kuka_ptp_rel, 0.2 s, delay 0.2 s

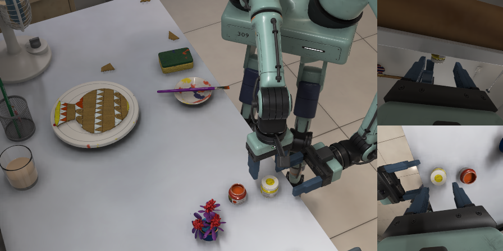R joints -34 75 -28 45 7 67 158, 515 77 821, 0 0 -100, 70 -72 0, 59. L joints 20 66 -6 96 -70 -76 1, 499 131 781, 71 -70 -3, 70 71 0, 70. Torso joints 328. Camera 1338 224 1910, -61 -26 -75, -35 94 -3

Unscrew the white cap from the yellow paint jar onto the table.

R: PTP_REL {A1 0.05, A2 0.09, A3 0.01, A4 -0.17, A5 0.00, A6 0.09, A7 0.01}
L: PTP_REL {A1 0.01, A2 0.24, A3 -0.01, A4 -0.41, A5 -0.03, A6 0.05, A7 0.19}
